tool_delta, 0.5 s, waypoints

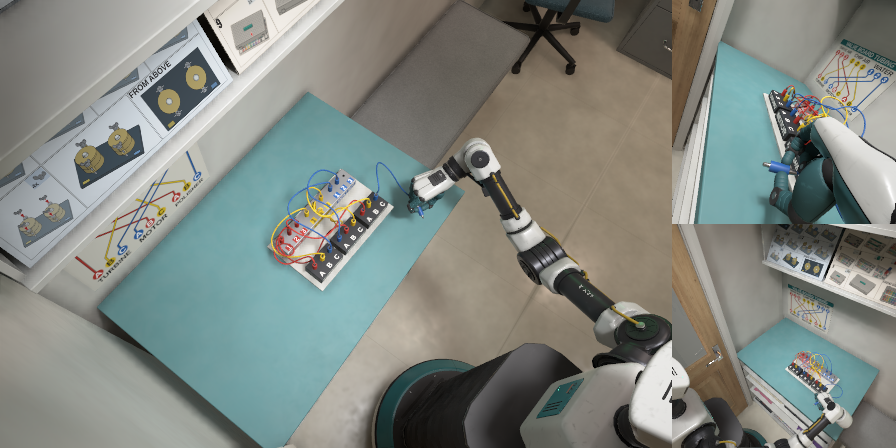R 284 1198 579, -24 95 -22, -87 -31 -38, 2, tips 18 33 107, 19 56 108, 7 45 62, -10 43 56, -22 42 51. Base. Camera 1272, 5 91 41, 100 -5 0

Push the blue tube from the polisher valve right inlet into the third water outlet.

R506488466488462446498t500507496i501494497m500500500r500499500l501500501 B500500500
